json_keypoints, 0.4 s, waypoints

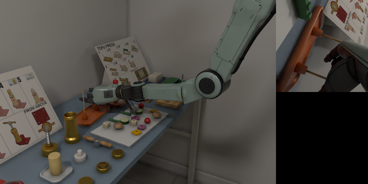R 777 -100 77, 80 -52 -30, 56 83 5, 77, tips 21 -8 149, 19 124 149, 7 52 89, -13 49 79. Camera 38 876 577, 43 -83 -36, -89 -46 0
{"arm": {"points": [680.9, -37.5, 113.4, 749.2, -140.4, 74.7, 803.9, -60.1, 79.9], "thumb": [21.1, -8.3, 148.9], "index": [19.4, 123.9, 148.7], "middle": [7.5, 52.3, 89.4], "ring": [-13.4, 48.5, 79.3]}}

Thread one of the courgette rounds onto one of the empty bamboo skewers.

{"arm": {"points": [677.0, -33.5, 115.7, 746.1, -133.9, 74.8, 798.0, -57.8, 79.8], "thumb": [19.2, -3.8, 148.7], "index": [19.5, 119.7, 149.5], "middle": [7.4, 52.4, 89.5], "ring": [-13.4, 48.5, 79.5]}}
